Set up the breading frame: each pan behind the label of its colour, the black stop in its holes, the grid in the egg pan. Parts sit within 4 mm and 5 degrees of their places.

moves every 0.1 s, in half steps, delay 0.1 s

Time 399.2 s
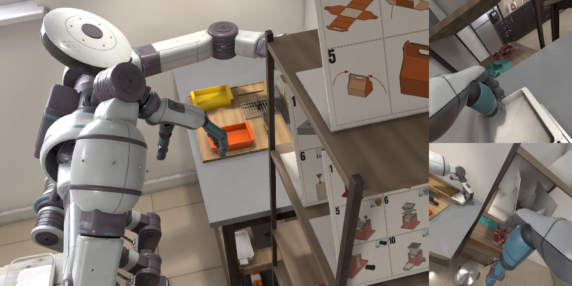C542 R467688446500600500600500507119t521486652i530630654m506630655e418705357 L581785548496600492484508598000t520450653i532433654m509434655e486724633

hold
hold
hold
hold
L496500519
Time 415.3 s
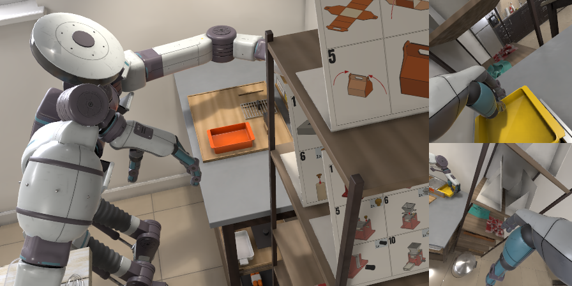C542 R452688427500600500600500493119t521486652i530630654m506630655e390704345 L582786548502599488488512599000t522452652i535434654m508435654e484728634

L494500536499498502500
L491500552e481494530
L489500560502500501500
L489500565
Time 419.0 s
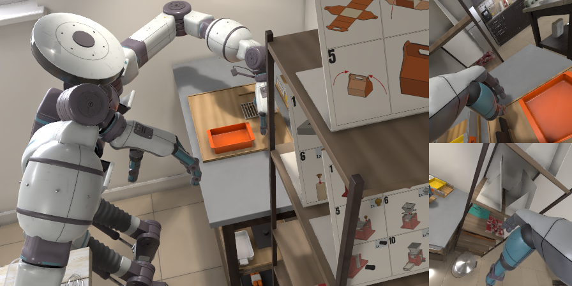C542 R452688427500600500600500493119t521486652i530630654m506630655e390704345 L516777564501600498483502599014t521459654i534425655m509425654e441718675

L394500477503498504500e459496521
L409504482e465498517
L431506484502500501500e475498511
L451512489
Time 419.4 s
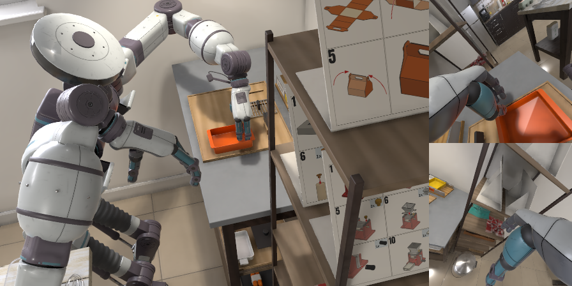C542 R452688427500600500600500493119t521486652i530630654m506630655e390705345 L495778559501600500482501598014t521459654i534425655m509425654e432717679

L465516492
L483512497
L494508499
L498504499
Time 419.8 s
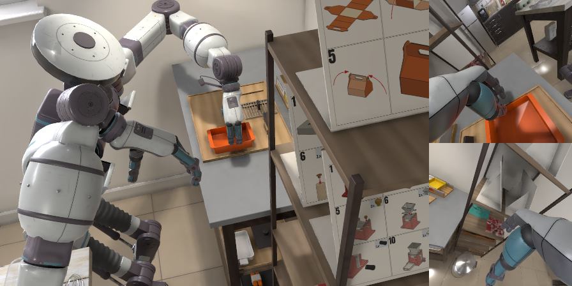C542 R452688427500600500600500493119t521486652i530630654m506630655e391705345 L489780558500600500482500598014t521459654i534425655m509425654e429718681

hold
hold
hold
L499518502
L497536501t500496500i500502500m500501500
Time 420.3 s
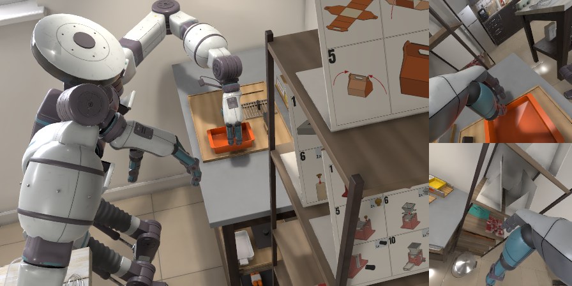C542 R452688427500600500600500493119t521486652i530630654m506630655e391705345 L489781558500600500482500598014t521459654i534425655m509425654e429718681

L498544499t500493500i500505500m500505500
L500538500
L500526500t500494500i500505500m500505500
L500510500t500500499i500505500m500505500
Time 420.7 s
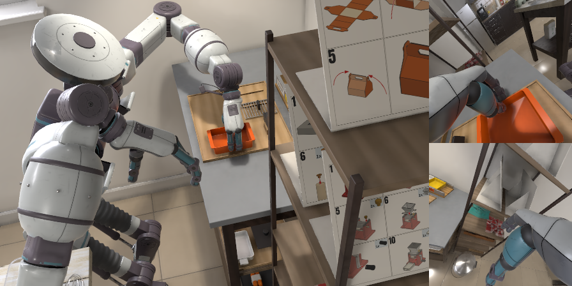C542 R452688427500600500600500493119t521486652i530630654m506630655e391705345 L488789558500600500482500598003t521453654i534430655m509430654e430720680

Li500505500m500505500
Lt501492498i499503499m500502499
Lt503476492i497508496m499507496
Lt505463484i496513493m499512492
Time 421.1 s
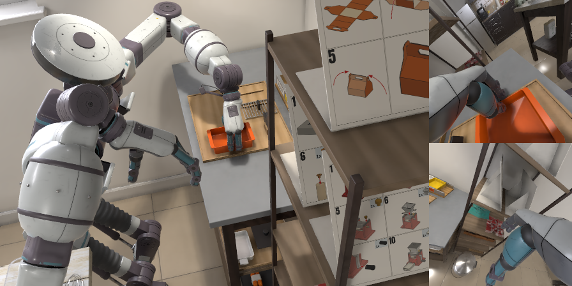C542 R452688427500600500600500493119t521486652i530630654m506630655e391705345 L488790558500600500482500598000t521453653i534433655m509433655e430721680

L500496500t505462482i496518492m499516491
L500478500m499517491
L500454500t505464483
L500430500m495516491
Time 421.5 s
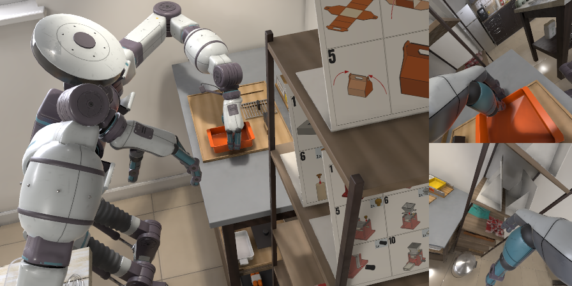C542 R452688427500600500600500493119t521486652i530630654m506630655e391705345 L488787558500600499482501598000t522450653i534433654m513433654e429720680

L500416500e501470498
L508414498501500503500
L523418497
L551438494
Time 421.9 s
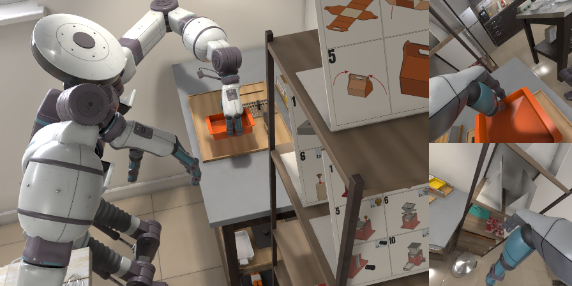C542 R452688427500600500600500493119t521486652i530630654m506630655e391705345 L489770558500600499482501598000t521449653i534433655m506432654e429715681

L578458491498500503500
L598482488
L605496488498498503500e570498461
L607500489e569498458
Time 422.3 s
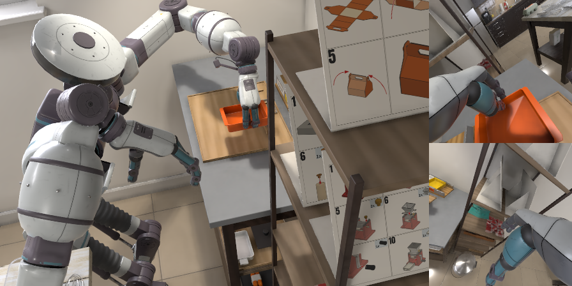C542 R452688427500600500600500493119t521486652i530630654m506630655e391705345 L506762556498600498482501598000t521449653i534433655m506432654e439714676

L607498489499500502500e567498457
L606500486497500501500e567500453
L608500487497500501500e567502450
L608500487499498502500e562504450
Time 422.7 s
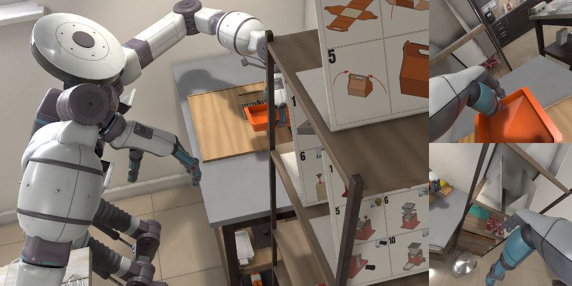C542 R452688427500600500600500493119t521486652i530630654m506630655e391704345 L529762553495600496482503598000t521449653i534433655m506432654e454714667

L607502489499498502500e561506447
L608498487e563504441
L607502489499500502500t505465483e563506437
L608498487e560502433
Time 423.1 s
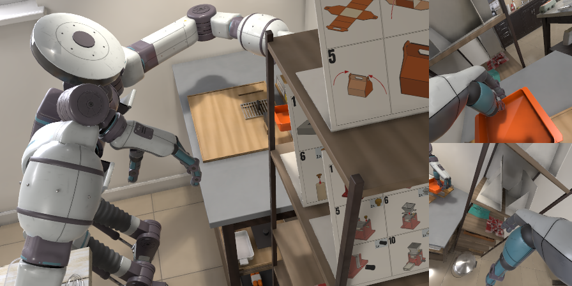C542 R452688427500600500600500493119t521486652i530630654m506630655e390704345 L551762551493600495481504598000t521449653i534433655m506432654e468715655

L605502488499498502500e560502428
L596502487e556504428
L585508490500498500500e546508434
L568516492e535508446
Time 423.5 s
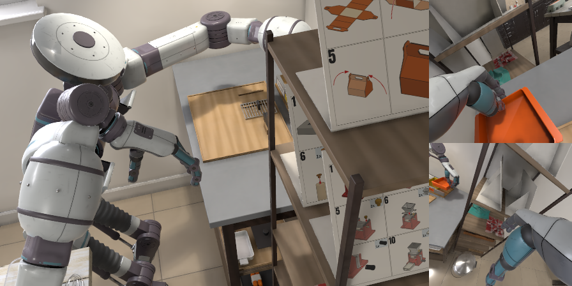C542 R452688427500600500600500493119t521486652i530630654m506630655e391704345 L572763549490599493481505598000t521449653i534433655m506432654e481716640

L551524494500500500500e528510454
L533530498e517512470
L519528499
L506522501
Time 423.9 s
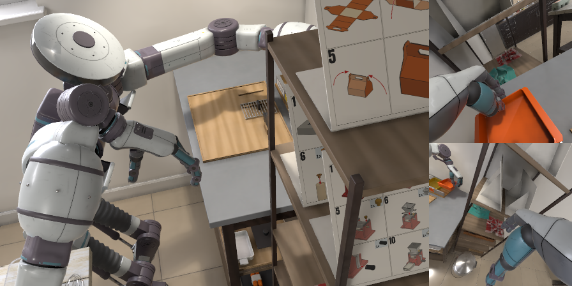C542 R452689427500600500600500493119t521486652i530630654m506630655e390704345 L582768548490599492481506598000t521449653i534433655m506432654e487718630

L500512500t504465483i496519491
hold
hold
hold
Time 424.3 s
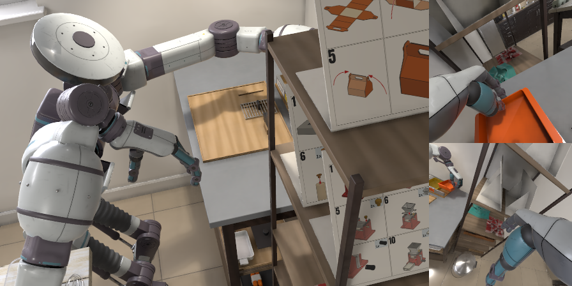C542 R452688427500600500600500493119t521486652i530630654m506630655e390704345 L582771548490599492481506598000t521450653i535434654m506432654e488720629

L499514502500498500500
L496526503499498502500
L496530503
L500524500m501517490
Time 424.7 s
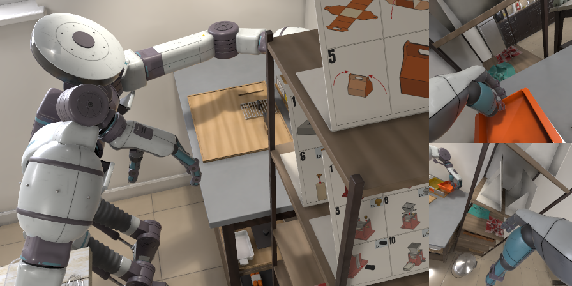C542 R452688427500600500600500493119t521486652i530630654m506630655e390704345 L582774548490599492480506598000t520450653i535434654m506432654e487722630

L504520500
L507516499500500496500
L503514499501500489500t504464483m505518490
L495520502504500484500e486500524
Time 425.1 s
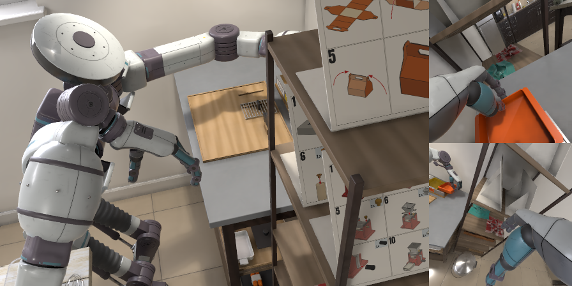C542 R452688427500600500600500493119t521486652i530630654m506630655e390704345 L583778548492599492480506598000t521450653i535433654m502434653e487724630

L491524500503500486500e487502523
L493526501t502464483i493519491m499515492e490506515
L496524500499500497500m498514493
L498520499
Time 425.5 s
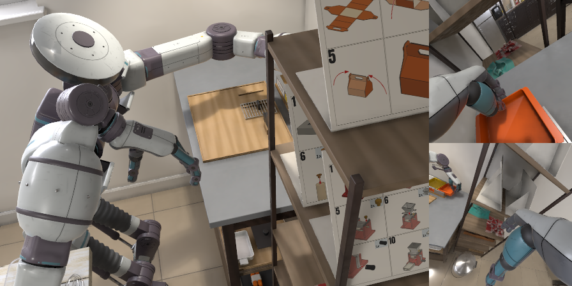C542 R452688427500600500600500493119t521486652i530630654m506630655e390704345 L582783548499600494480506598000t521450653i532433654m508433653e485725634

L498514499i499519492m500515492
L497506501
L499502502
L503502504
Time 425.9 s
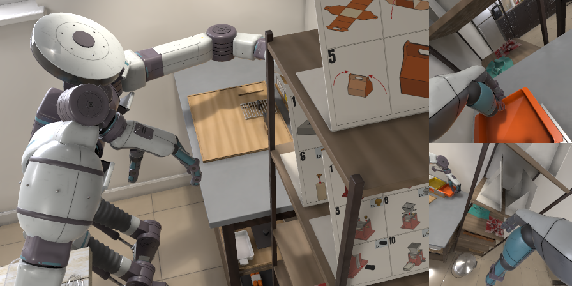C542 R452688427500600500600500493119t521486652i530630654m506630655e390704345 L581786548500600493480506598000t521450653i531433654m510433654e484727634

L503502502m497514493
hold
hold
Lt503465483i498519491m499515492
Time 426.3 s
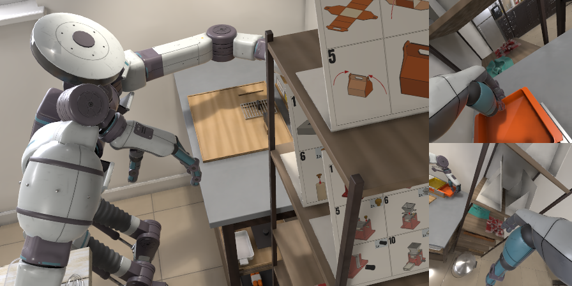C542 R452688427500600500600500493119t521486652i530630654m506630655e390704345 L582786548500600493480506598000t520450653i531433654m508433654e484727634

L500500504
L496500519
L491500536497502501500m501516491
L489500553
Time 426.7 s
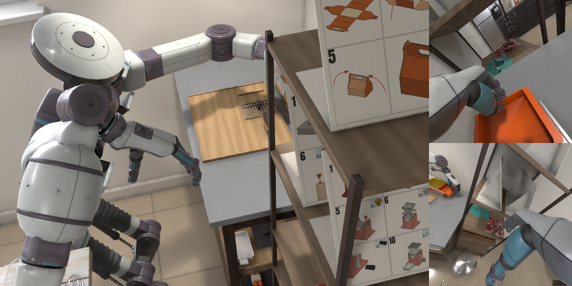C542 R452689427500600500600500493119t521486652i530630654m506630655e390704345 L581786551500600493480506598000t520450653i534433654m506433654e484727635

L487502564502502501500e477496533
L487502568m497514493e476490535
L487500568
L486500570502500501500
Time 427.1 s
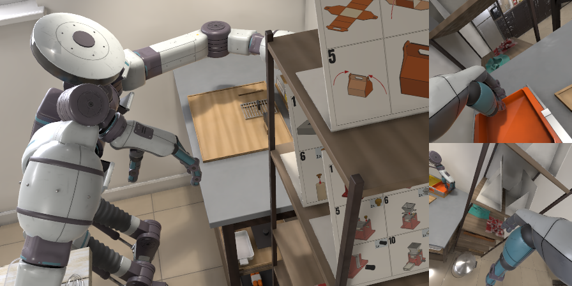C542 R452689427500600500600500493119t521486652i530630654m506630655e390704345 L579787564500600494481506598000t521450653i535433654m510433654e479727642

L487498568m499515492
L489500560
L492500548501500503500t501473488i496514494m499512494e486494517
L494500527t500490497i498505498m498505498
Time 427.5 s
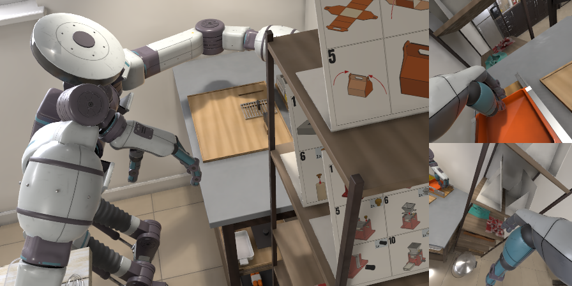C542 R452688427500600500600500493119t521486652i530630654m506630655e390704345 L576787577500600494481506598000t521450653i535433654m511433654e473728649

Lt499500500i500499500m499500500
Lt500501500m499499500
L500500500i500499500
Lt500500499m499499500
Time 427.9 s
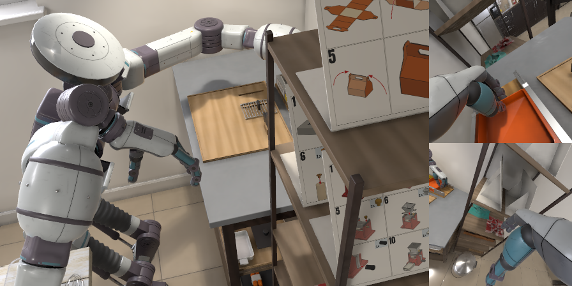C542 R452689427500600500600500493119t521486652i530630654m506630655e390704345 L576787579499600494481505598001t521453654i535432655m509431654e472727650

Lt500502499i500497499m499497499
Lt500507499i500493499m499493499
Lt500507500i500493500m500493500
Lt500505501i499496501m500496501
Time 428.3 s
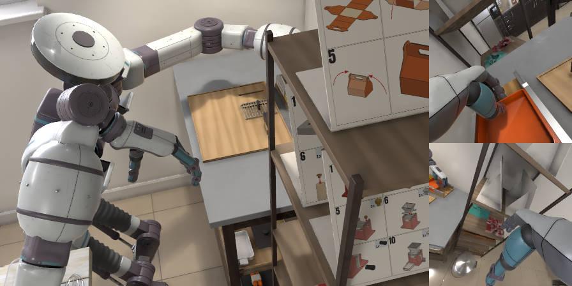C542 R452688427500600500600500493119t521486652i530630654m506630655e390704345 L575787579499600494481505598010t521456653i534427654m508426653e472727650

Lt500501501m501500501
hold
Li500501500
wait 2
L500476500
L500450500
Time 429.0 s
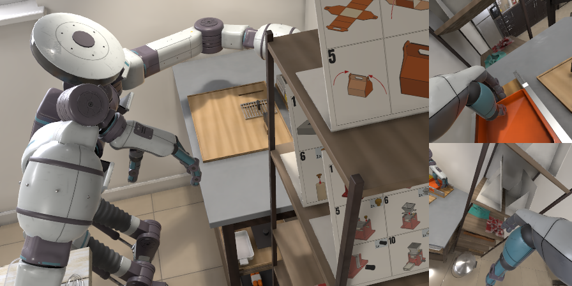C542 R452688427500600500600500493119t521486652i530630654m506630655e390704345 L576787579499600495481505598014t521459654i534425655m509425655e472727650

L496426500501496498500
L488422500503490499500t500501500i500499500m500499500e488460518
L476434503502480501500t500503500i500497500m500498500e473460533
L464458503502470501500
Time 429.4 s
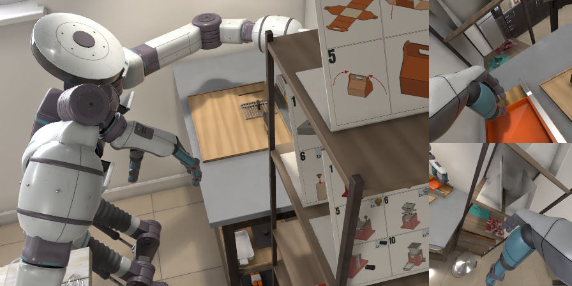C542 R452689427500600500600500493119t521486652i530630654m506630655e390704345 L575774579499600495477504597014t521459654i534425655m509425655e471721652

L458482506500464500500
L456492505500464500500m500499500
L456500505499464502500
L455500503500462500500
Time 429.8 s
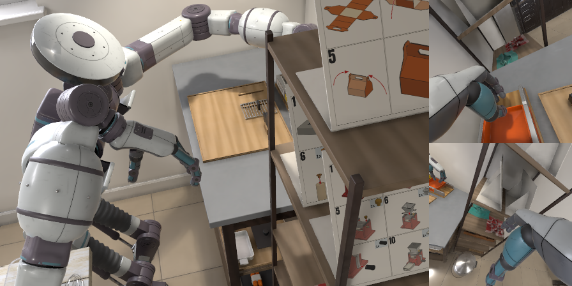C542 R452688427500600500600500493119t521486652i530630654m506630655e390704345 L566768580500600497455503589019t521462654i534422655m509423655e461716662

L455500503500462500500e449482538
L455498503500464500500e451482535
L456498505500464500500e457484529
L456500505500462500500
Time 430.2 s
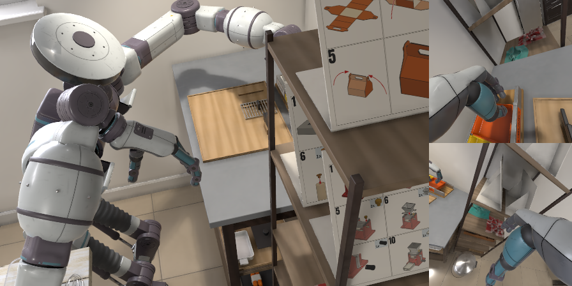C542 R452688427500600500600500493119t521486652i530630654m506630655e390704345 L557768580500600497433502574019t521462654i534422655m509422655e450713670

L455500503500462500500
L455500503501464503500
L457498503501464503500
L457498503502462501500
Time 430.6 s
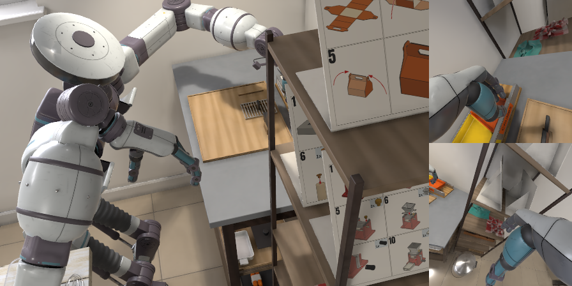C542 R452688427500600500600500493119t521486652i530630654m506630655e390704345 L548768581501600498415502553019t521462654i534422655m509422655e442712675

L455500503502462501500
L455500503502464501500
L457500503502464501500
L456500505502462501500e491492504
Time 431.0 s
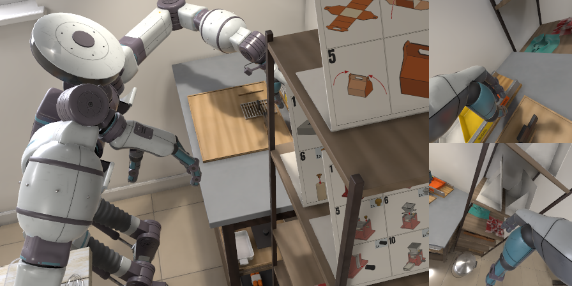C542 R452688427500600500600500493119t521486652i530630654m506630655e390704345 L539767582501600498404501528019t521462654i534422655m509422655e437712677

L457500503502462501500
L457500503502464501500
L460500503502466501500
L461504504502468501500
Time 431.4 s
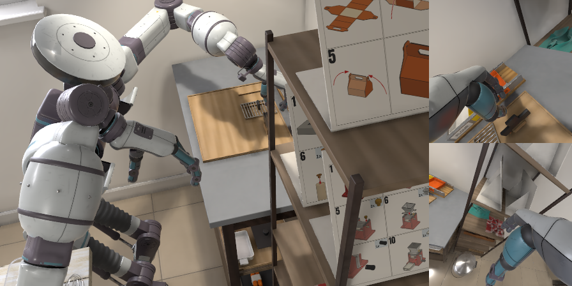C542 R452688427500600500600500493119t521486652i530630654m506630655e391705345 L529767583501600499400501501019t521462654i534422655m509422655e434711678

L472508501501476503500
L482512499503484504500
L491514500
L497512501502498501500
